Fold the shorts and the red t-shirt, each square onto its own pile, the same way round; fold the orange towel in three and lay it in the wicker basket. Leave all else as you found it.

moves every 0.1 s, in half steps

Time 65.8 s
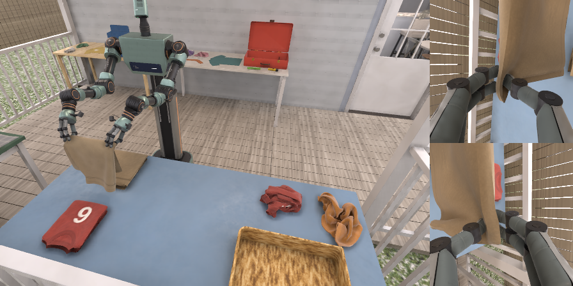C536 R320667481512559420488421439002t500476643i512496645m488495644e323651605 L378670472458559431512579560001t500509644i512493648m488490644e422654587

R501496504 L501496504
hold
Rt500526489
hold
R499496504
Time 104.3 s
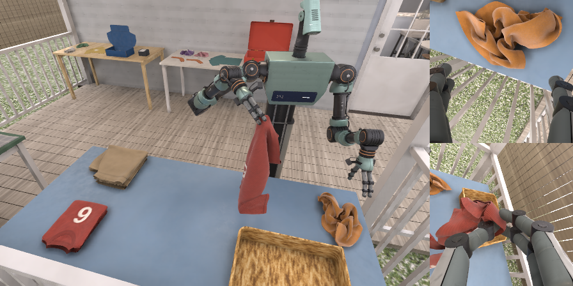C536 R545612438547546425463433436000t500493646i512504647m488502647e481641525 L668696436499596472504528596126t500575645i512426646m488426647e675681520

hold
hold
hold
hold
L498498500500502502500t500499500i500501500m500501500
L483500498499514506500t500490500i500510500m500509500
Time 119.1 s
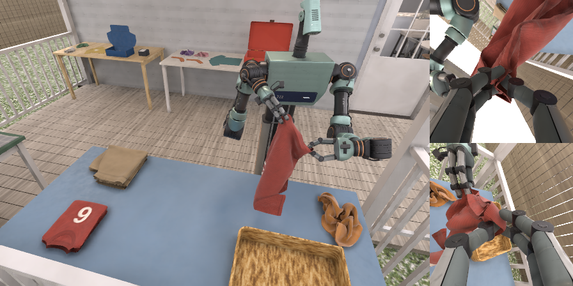C536 R566612440547546425463433436000t500493646i512505647m488502647e527662498 L597640429405522522497565424000t500506645i512496647m488498647e657661488

L513468501532486495500
L513468501532486495500
L513468501533486492500
L513470503534486494500
L511470504534486494500
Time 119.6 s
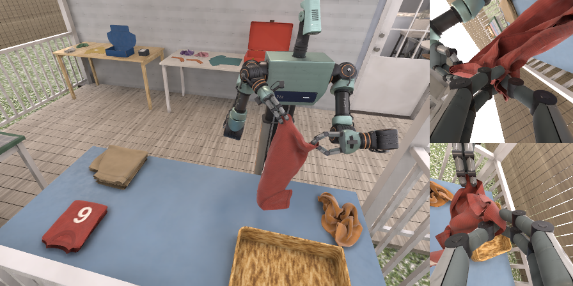C536 R566612440547546425463433436000t500493646i512505647m488502647e527662498 L600632429404522516510584447000t500505645i512496647m488498647e660661487

L512470505534486496500
L512468505534486496500
L512470507534486496500
L512470507534488496500
L512470507534488498500
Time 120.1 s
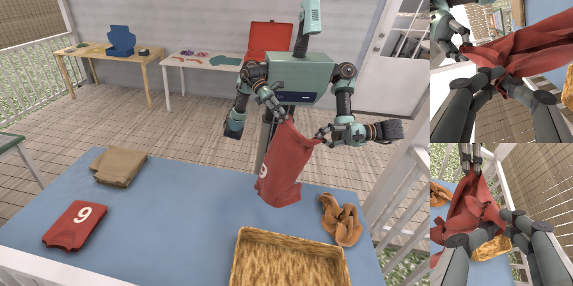C536 R566612440547546425463432436000t500493646i512505647m488502647e527662498 L602625430403521511518595476000t500505645i512496647m488499646e662660487

L512468507534486498500
L511470510534486498500
L511470512534488498500
L509472510531490499500
L506480507520492499500
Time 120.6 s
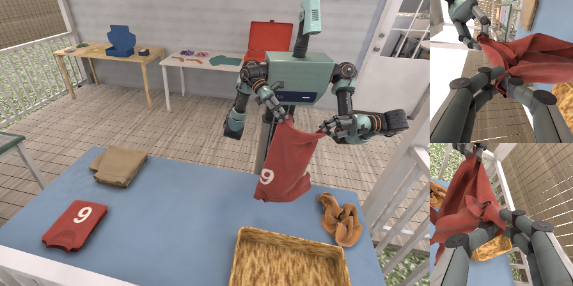C536 R566612440547546425463432436000t500493646i512505647m488502647e527662498 L605617432402520507521598507000t500505645i512496647m488499646e665660486

hold
hold
hold
hold
L501498504
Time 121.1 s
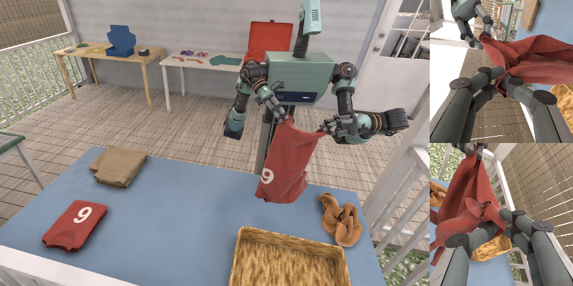C536 R566612440547546425463433436000t500493646i512505647m488502647e527662498 L605617432402520506521597509000t500505645i512496647m488499646e665660486

Rt500533478i500474484m500474484
Rt500520487i500486491m500487491
Rt500494498i500510499m500512499
Rt500474500i500524500m500530500
Rt500470500i500528500m500531500
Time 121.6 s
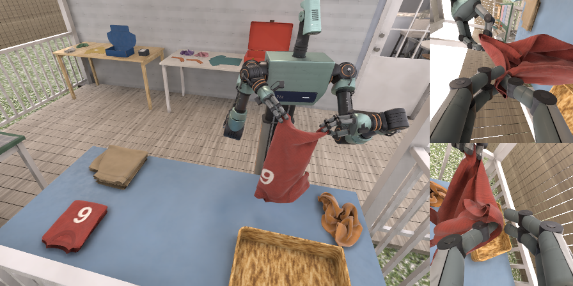C536 R566612440547546425463433436020t500481645i512517647m488517646e527662498 L605617432402520506521597509000t500505645i512496647m488499646e665660486

Rt500474501i500525500m500527500
Rt500489500i500513500m500512500
Rt500498500i500505500m500504500
hold
Rm500499500
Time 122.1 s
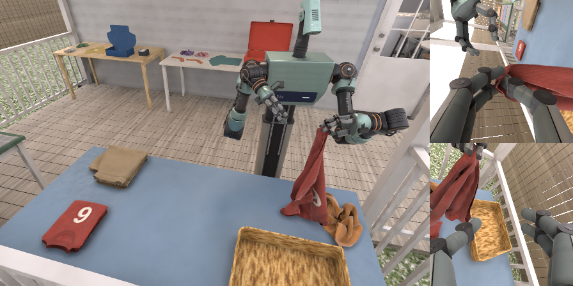C536 R566612440547546425463433436054t500464645i512534647m488535646e527662498 L605617432402520506521597509000t500505645i512496647m488499646e665660486

hold
hold
hold
hold
hold
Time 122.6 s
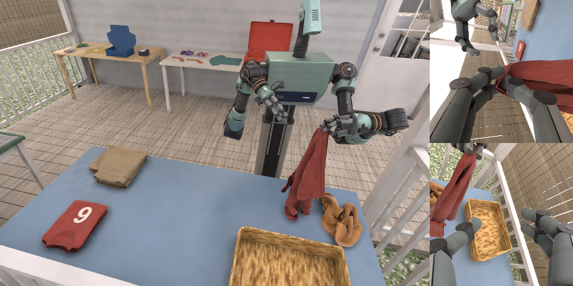C536 R566612440547546425463433436053t500464645i512534647m488535646e527662498 L605617432402520506521597509000t500505645i512496647m488499646e665660486

R505516503497488507500t500495500i500505500m500505500 L500492502514496499500
R511536502497476513500t500490500i500510500m500510500 L502484500528490496500
R511546502495470515500 L500480500534486494500
R509544504495470514500t500494500m500506500 L500480500532486495500
R510546506493468514500 L500480502534486494500
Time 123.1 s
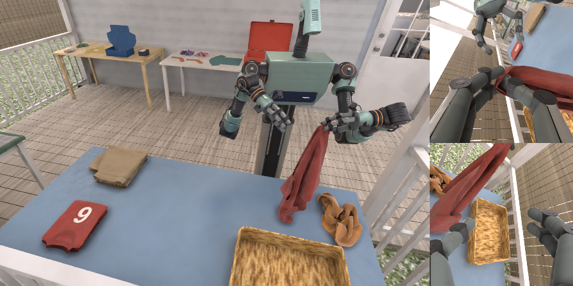C536 R569622440558549435486427433072t500455645i512544647m488544647e522665505 L605614431403523502523591534000t500505645i512496647m488499646e665658485

R512544507493468512500 L502480501532488497500
R511546510492468508500 L502480500532486497500
R509548510491468506500 L502482500532486497500
R505548513489468505500 L500480502533486498500
R504546516488468503500 L502480501533484498500
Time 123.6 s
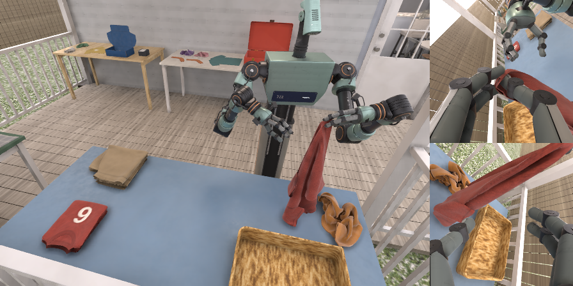C536 R571635442571548449510421439072t500455645i512544647m488544647e514669516 L605609430403526497519576562000t500505645i512496647m488499646e664655483

R502550518486468501500 L502478501533484498500
R500550518485468499500 L502480501533484498500
R494550520483472496500 L502482501533484500500
R491550521480474492500 L502480501533484500500
R482554521477476489500 L502478501531484501500
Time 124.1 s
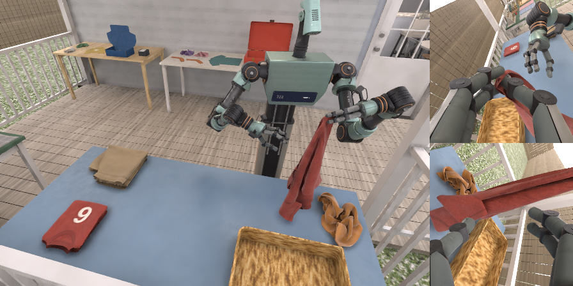C536 R570648447585539463521412456072t500455645i512544647m488544647e505670531 L606604430404528491508554584000t500505645i512496647m488500646e664653481

R474552519474482488500 L502478501531484501500
R462554515474490486500 L504480501531484503500
R455554511473496488500 L504480501531484503500
R450554506473504492500 L504480501531482503500
R446550505476510493500 L504480501531482503500
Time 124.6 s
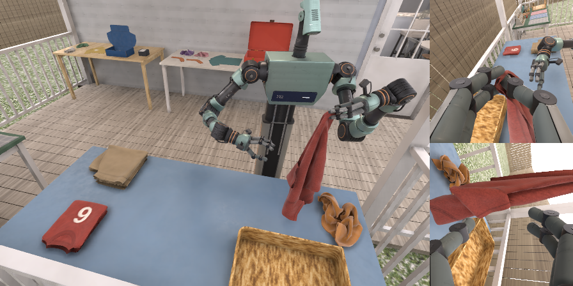C536 R559662449589521460513403479072t500455645i512544647m488544647e494665549 L606599429406530485494528596000t500505645i512496647m488500646e664650479

R445546503479514497500 L505480503532484505500
R443546501482516500500 L505478503532484505500
R445544501485516506500 L504478501530482505500
R449540500487516507500 L504480501528484506500
R469524501491510504500 L505488503519490504500m500524485
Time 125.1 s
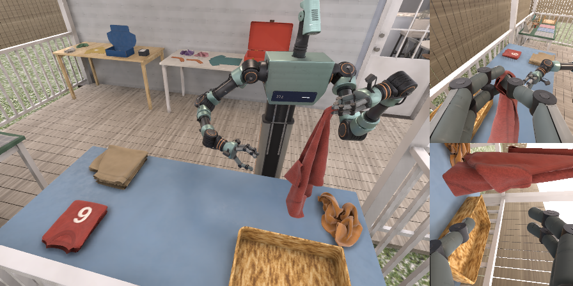C536 R544674449582516445513401491072t500455645i512544647m488544647e487657559 L606595429407530480479501598000t500505645i512496647m488500646e663648477

R488508503
hold
L502498501
hold
hold
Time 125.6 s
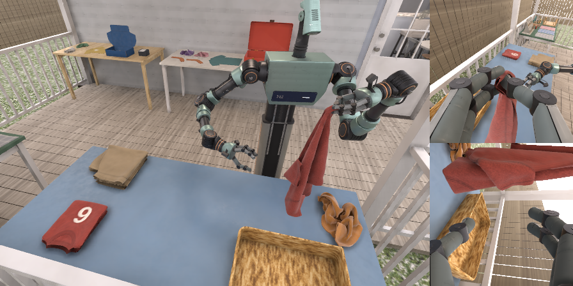C536 R544675449582515445513401492072t500455645i512544647m488544647e487657560 L607595429407530480478500598000t500505645i512496647m488500646e663647477

R503496503
R505496503
hold
hold
hold
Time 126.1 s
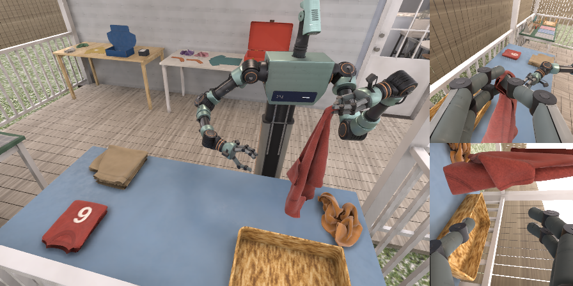C536 R544674449582515445513401492072t500455645i512544647m488544647e487657560 L607594429407530480478500598000t500505645i512496647m488500646e663647477

hold
hold
hold
hold
hold
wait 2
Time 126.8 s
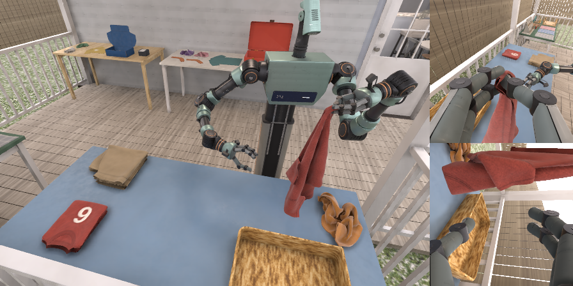C536 R544674449582515445513401492072t500455645i512544647m488544647e487657560 L607595429407530480478500598000t500505645i512496647m488500646e663647477

hold
hold
hold
hold
hold
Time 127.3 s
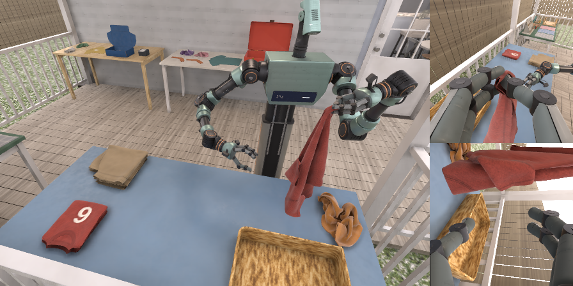C536 R544674449582515445513401492072t500455645i512544647m488544647e487657560 L607595429407530480478500598000t500505645i512496647m488500646e663647477

hold
hold
hold
hold
hold
hold
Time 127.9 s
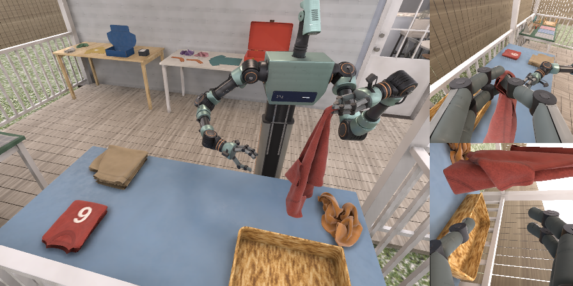C536 R544674449582515445513401492072t500455645i512544647m488544647e487657560 L607595429407530480478500598000t500505645i512496647m488500646e663647477

R518508508512504491500t500505500i500495500m500495500
R534520513524506482500
R543524517530508479500t500505500i500495500m500495500
R543522515528508479500t500505500i500495500m500495500
R543522515530508479500t500504500i500497500m500497500
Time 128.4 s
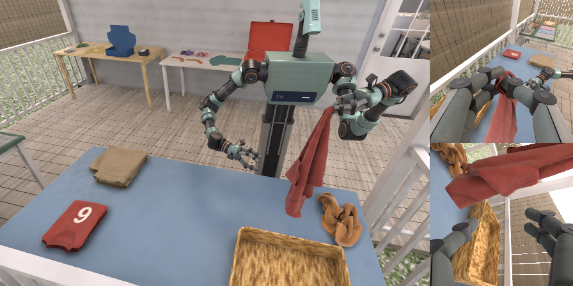C536 R551679451581514443498404473062t500460645i512539647m488539647e494664563 L607594429407530480478500598000t500505645i512496647m488500646e663647477

R540518513527508477500t500515498i500489499m500489499
R540516513527510477500t500504500i500497500m500497500
R538516512528510479500t500499500i500499500m500500501
R538514512527510477500t500494501i500503500m500503500
R538510512527510477500
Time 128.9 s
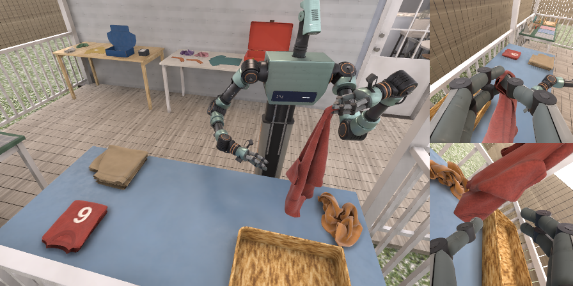C536 R561684454579512440475417451053t500465645i512534646m488535647e507672568 L607594429407530480478500598000t500505645i512496647m488500646e663647477

R535508510527510477500
R535506508527510477500m500501500
R533506509526510478500
R530504507525512476500
R530502505525512476500
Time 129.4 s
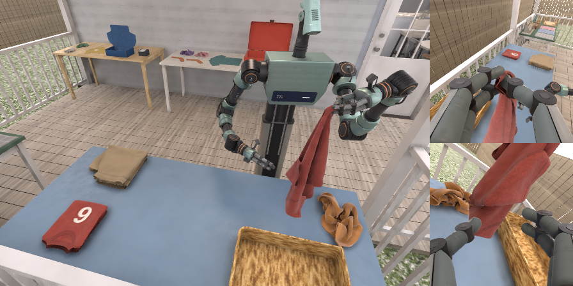C536 R570686455575511435454438436055t500463646i512535646m488536646e520678573 L607595429407530480478500598000t500505645i512496647m488500646e663647477

R528502506525512476500
R528500506525512476500
R524498505525512476500
R523498503525512476500
R521498503523514474500
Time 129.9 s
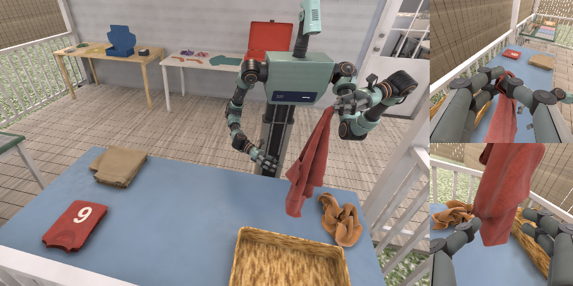C536 R577687456570511429435466431055t500463646i512535646m488536646e533680577 L607594429407530480478500598000t500505645i512496647m488500646e663647477

R519496504523514474500
R517494502523514474500
R516492500523514474500
R513494501519512477500
R509496502513508485500
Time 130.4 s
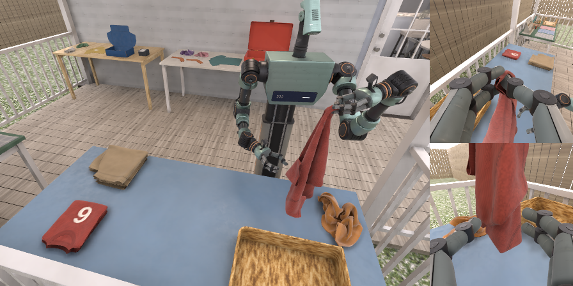C536 R581686455563510423423497437055t500463646i512535646m488536646e547681580 L607594429407530480478500598000t500505645i512496647m488500646e663647477

hold
hold
hold
hold
hold
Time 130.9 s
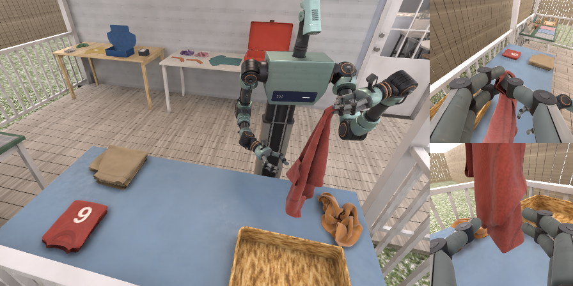C536 R581686455562510422422500438055t500463646i512535646m488536646e548681581 L607595429407530480478500598000t500505645i512496647m488500646e663647477

R498498500
hold
hold
hold
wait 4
R513502493500498498500
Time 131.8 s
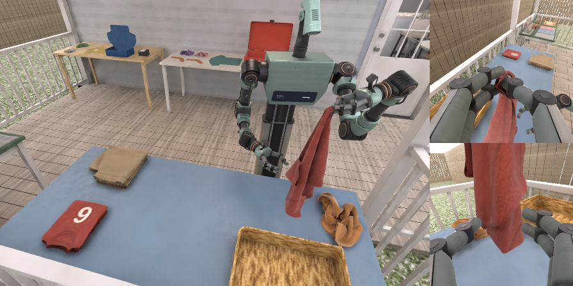C536 R581686455562510422422500438055t500463646i512535646m488536646e547681580 L607595429407530480478500598000t500505645i512496647m488500646e663647477

R523504482500496498500
R527504475500494500500
R525504476500492502500
R525504476
R526504478500494500500
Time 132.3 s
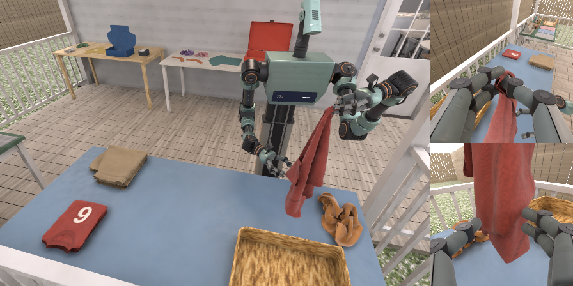C536 R587687450566510425425500434055t500463646i512535646m488536646e555683572 L607595429407530480478500598000t500505645i512496647m488500646e663647477

R526504478500494500500
R522504480500494500500
R515500486500496500500
R505500497
hold
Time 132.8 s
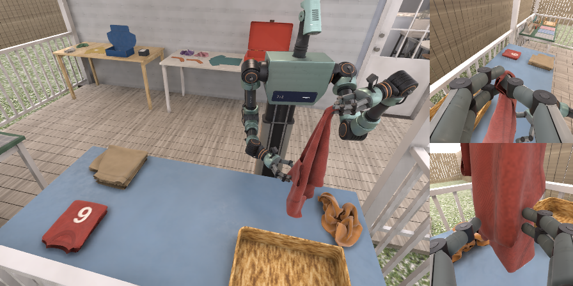C536 R592688444569510428428500431055t500463646i512535646m488536646e559684566 L607595429407530480478500598000t500505645i512496647m488500646e663647477

hold
hold
hold
hold
hold
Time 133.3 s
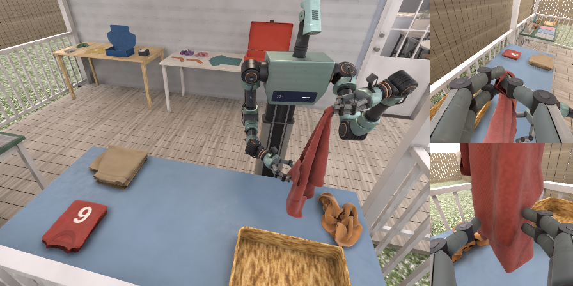C536 R592688445569510428428500431055t500463646i512535646m488536646e559684566 L607595429407530480478500598000t500505645i512496647m488500646e663647477

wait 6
Rt500505500i500495500m500495500
hold
Rt500505500m500495500
Rt500505500i500495500m500495500
Rt500505500i500495500m500495500
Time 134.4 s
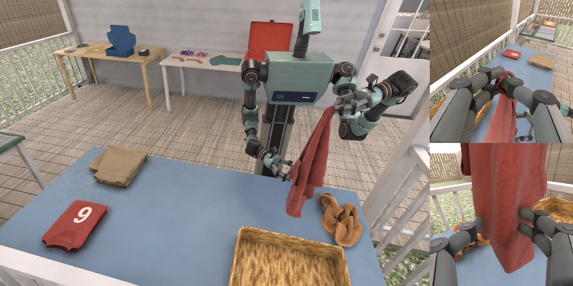C536 R592688445569510428428500431045t500469646i512531646m488531647e559684566 L607595429407530480478500598000t500505645i512496647m488500646e663647477

Rt500505500m500495500
Rt500505500i500495500m500495500
Rt500505500i500496500m500495500
Rt500505500i500496500m500495500
Rt500505500i500496500m500495500
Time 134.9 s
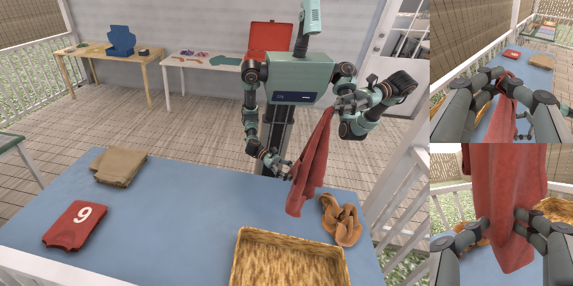C536 R592688445569510428428500431030t500476646i512524646m488523647e559684566 L607595429407530480478500598000t500505645i512496647m488500646e663647477

Rt500505500i500496500m500495500
Rt500505500i500496500m500495500
Rt500505500i500496500m500495500
Rt500505500i500496500m500495500
Rt500505500i500496500m500495500
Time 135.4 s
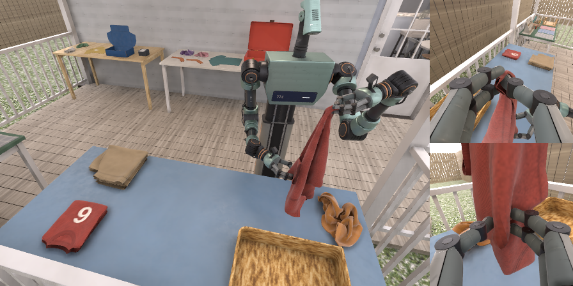C536 R592688445569510428428500431017t500484646i512519646m488516647e559684566 L607595429407530480478500598000t500505645i512496647m488500646e663647477

Rt500505500i500496500m500495500
Rt500505500i500496500m500495500
Rt500505500i500496500m500495500
Rt500505500i500496500m500495500
Rt500505500i500496500m500495500
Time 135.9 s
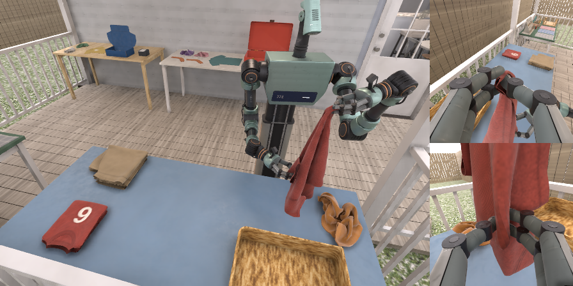C536 R592688445569510428428500431004t500491646i512513646m488510647e559684566 L607595429407530480478500598000t500505645i512496647m488500646e663647477

Rt500505500i500496500m500495500
Rt500506500i500495500m500494500
Rt500506499i500495500m500493499
Rt500503499i500494500m500492499
Ri500493499m500496498
Ri500492499
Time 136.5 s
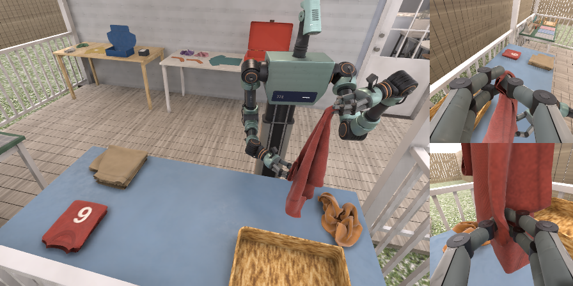C536 R592688445569510428428500431000t500492647i512509648m488507649e559684566 L607595429407530480478500598000t500505645i512496647m488500646e663647477

Ri500492499
Rt500505498i500497498m500496498
Rt500518491i500487493m500485494
Rt500530482i500478487m500476488
Rt500536474i500472483m500470482
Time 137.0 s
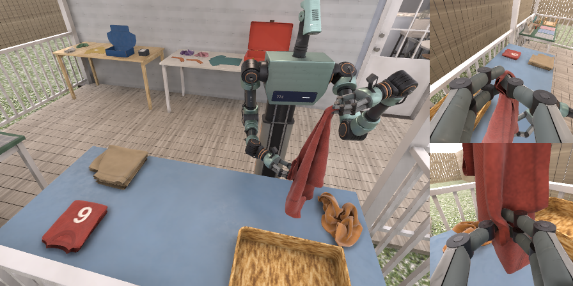C536 R592688445569510428428500431000t500493647i512506647m488505647e559684566 L607595429407530480478500598000t500505645i512496647m488500646e663647477

Rm500471483
Rt500535475
Rm500472483
hold
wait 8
R492494500493500512500 L503494505489500498500
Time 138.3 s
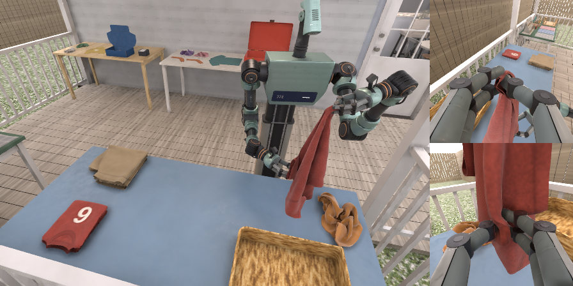C536 R592688445569510428428500431000t500494646i512506647m488505647e559684566 L607595429407530480478500598000t500505645i512496647m488500646e663647477

R481492496487498524500 L503492505479502497500
R476488495484498528500 L506490507475502498500
R476488495484498528500 L503490505475502498500
R478488495484498528500 L505492505474502496500
R478486495484498528500 L505494505474504496500
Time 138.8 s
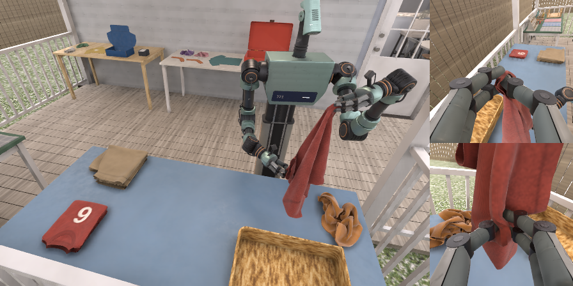C536 R587686443567516428431477431000t500494646i512506647m488505647e553685565 L608593429407528475480519596000t500505645i512497647m488500646e664648477

R478486495484498528500 L507494504474502496500
R478486495484498528500 L507494504474502496500
R478486493484498528500 L509494502474502496500
R478484493484498528500 L509494502474502494500
R478482493484498528500 L509496502474500494500
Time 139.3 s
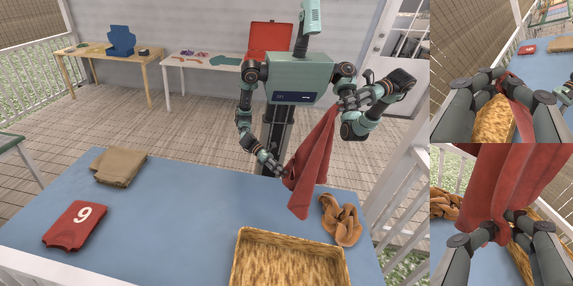C536 R581683441563523426443448436000t500494646i512506647m488505647e547685562 L610592429408526471484543589000t500505645i512497647m488499646e666649478

R478480493484498528500 L509496502474500494500
R478480493484498528500 L511498502474500494500
R480478492486498528500 L510498500474500494500
R477478491486500528500 L512500499473500492500
R477476491484500528500 L514502497475500491500
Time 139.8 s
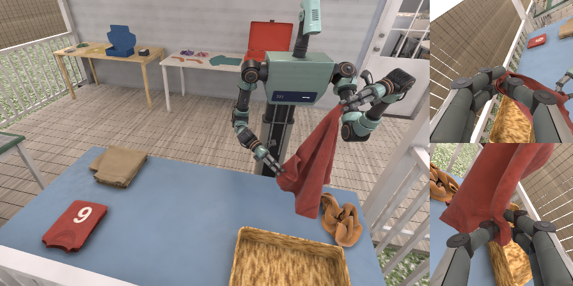C536 R575678438558528423461428443000t500494646i512506647m488505647e541685559 L613592429410524465487564576000t500505645i512498647m488499646e669651479

R477476491484498528500t500534476 L516502496475500491500
R477472489484498528500 L515504494475498489500
R476470487484500528500 L517506494475498489500
R476470487486500528500 L519508492477496489500
R475466483486502528500 L522512491476496487500
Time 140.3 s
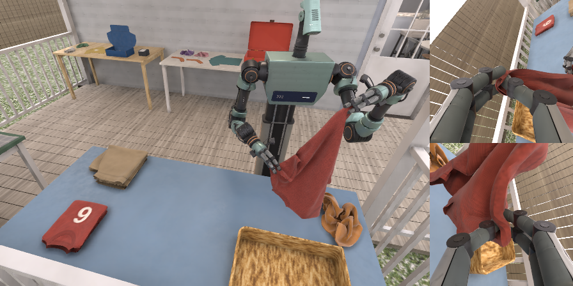C536 R568671434551531420482413454000t500494646i512506647m488505647e535685554 L617594426413524458493580560000t500505645i512498647m488499646e673653481

R473462482486502528500 L526514488478496487500
R472460478488504527500 L531518484480494486500
R473456472489506525500 L533522482482492486500
R472452470491508523500 L535524482485490487500
R474452469492508520500 L537526481489490488500
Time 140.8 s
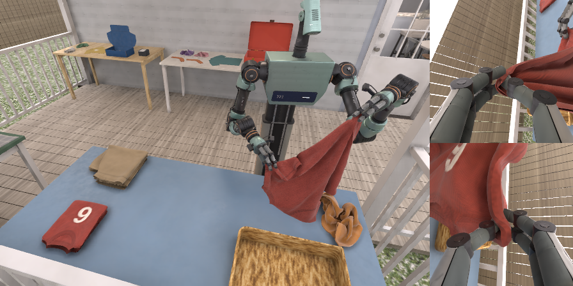C536 R561661427540534415502407464000t500494646i512506647m488505647e532684544 L625599421419527449500589546000t500505645i512498647m488499646e680655484

R475450471494508520500 L537526481496488491500
R475450471496508517500 L535526483500488492500
R475446473497510515500 L535528483502488491500
R476444475501510512500 L533530482503488493500
R478442478502510510500 L535530482505488495500
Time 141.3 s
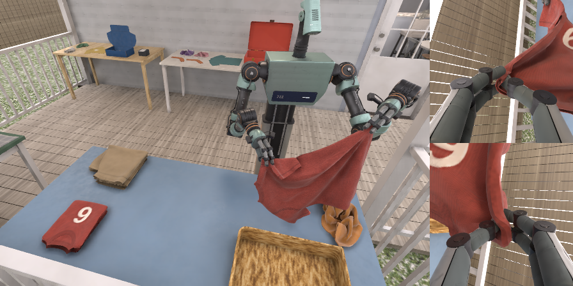C536 R554648419528537411513407466000t500494646i512506647m488505647e532681529 L635607415427532440502589545000t500505645i512498647m488499646e688657488

R481442480503510505500 L533530482505490495500
R486440483506512501500 L533530484506490492500
R490438484508512498500 L533530484506490492500
R497436486511510493500 L536530485507490494500
R506436490512510489500 L536530485507490494500
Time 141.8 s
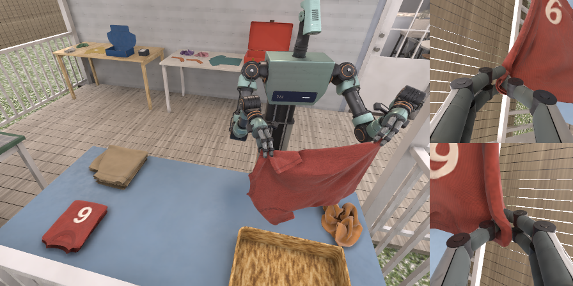C536 R550633414520542412510409459000t500494646i512506647m488505647e536673510 L644616410434540436503586551000t500505645i512498647m488499646e693658491

R515436494515508484500 L536530487507490494500
R520440497514508482500 L532528488505490495500
R515462501509504488500 L521516493503494495500
hold
hold
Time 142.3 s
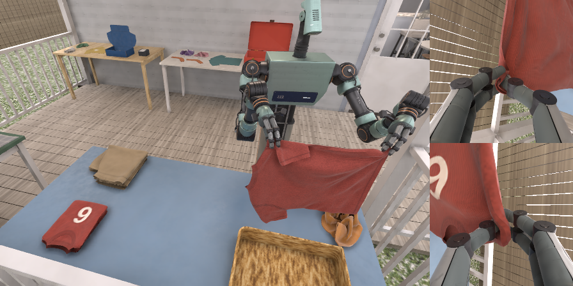C536 R554622412520549415497414450000t500494646i512506647m488505647e542664497 L651622407439545434503584555000t500505645i512498647m488499646e697658493

hold
hold
hold
R499498502 L499498504
hold
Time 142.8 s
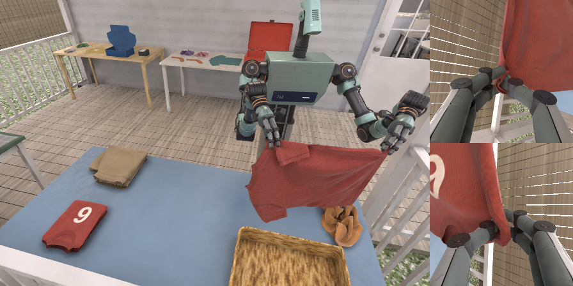C536 R554622412520548415498413450000t500494646i512506647m488505647e541664497 L650622407440545434503584555000t500505645i512498647m488499646e697658493

L497498503
hold
hold
hold
hold
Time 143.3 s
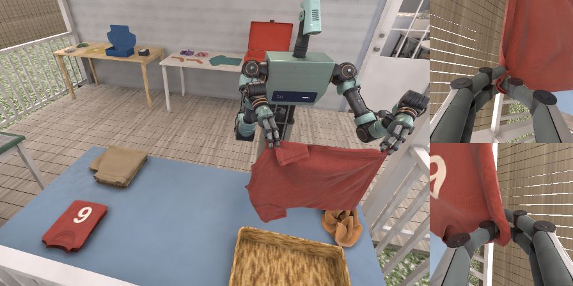C536 R553622412520548415497413450000t500494646i512506647m488505647e541665497 L650622407440545434503584555000t500505645i512498647m488499646e697659493

B500497499
B499489497
B499479495
B498470493
L485494506 B497461491
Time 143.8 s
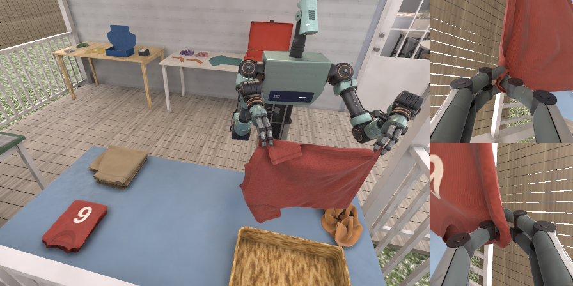C536 R545622414519549415497413450000t500494646i512506647m488505647e532665499 L642622407438545435503584555000t500505645i512498647m488499646e688659492

B496452488
B496445487
B496438485
B495436485
B495432483
